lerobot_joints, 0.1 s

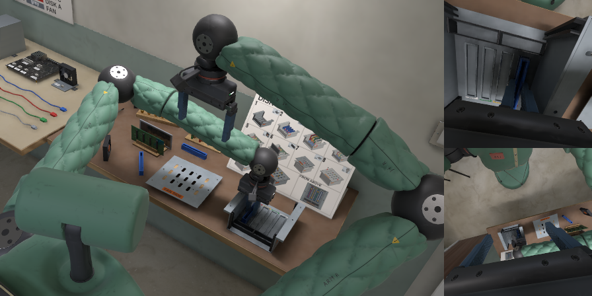R joints 132 29 -75 111 -41 105 -85, 427 0 483, 0 0 -100, 0 100 0, 110. L joints 109 22 -109 105 104 -75 82, 702 -56 23, 0 0 -100, -5 100 0, 14. Torso joints 503. Base. Camera -243 -410 1034, 70 37 -61, 55 -82 13
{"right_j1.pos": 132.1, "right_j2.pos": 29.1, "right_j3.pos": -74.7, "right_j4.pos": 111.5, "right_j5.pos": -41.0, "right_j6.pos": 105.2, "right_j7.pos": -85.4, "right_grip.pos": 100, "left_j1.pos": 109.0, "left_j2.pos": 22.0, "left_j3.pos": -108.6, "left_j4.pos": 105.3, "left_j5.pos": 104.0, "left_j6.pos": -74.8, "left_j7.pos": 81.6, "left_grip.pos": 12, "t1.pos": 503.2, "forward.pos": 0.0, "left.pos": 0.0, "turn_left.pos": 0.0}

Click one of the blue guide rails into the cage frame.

{"right_j1.pos": 132.2, "right_j2.pos": 29.1, "right_j3.pos": -74.7, "right_j4.pos": 111.6, "right_j5.pos": -41.0, "right_j6.pos": 105.1, "right_j7.pos": -85.3, "right_grip.pos": 100, "left_j1.pos": 109.0, "left_j2.pos": 22.0, "left_j3.pos": -108.3, "left_j4.pos": 105.1, "left_j5.pos": 104.7, "left_j6.pos": -75.1, "left_j7.pos": 81.3, "left_grip.pos": 0, "t1.pos": 503.9, "forward.pos": 0.0, "left.pos": 0.0, "turn_left.pos": 0.0}
